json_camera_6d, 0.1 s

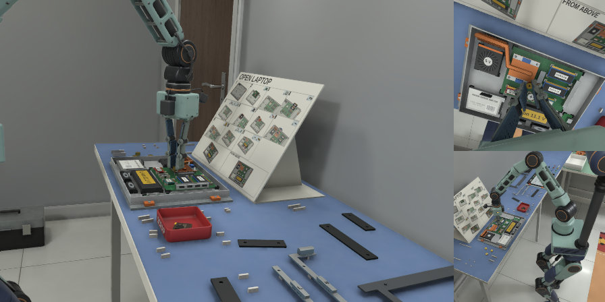R -136 26 1078, -6 97 24, 84 18 -51, 14. Base. Camera 329, 7 -97 -23
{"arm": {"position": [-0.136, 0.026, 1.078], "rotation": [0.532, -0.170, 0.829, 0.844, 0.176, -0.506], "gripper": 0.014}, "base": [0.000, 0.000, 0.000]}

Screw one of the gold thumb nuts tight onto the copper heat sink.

{"arm": {"position": [-0.136, 0.026, 1.078], "rotation": [0.864, -0.070, 0.499, 0.500, 0.235, -0.833], "gripper": 0.000}, "base": [0.000, 0.000, 0.000]}
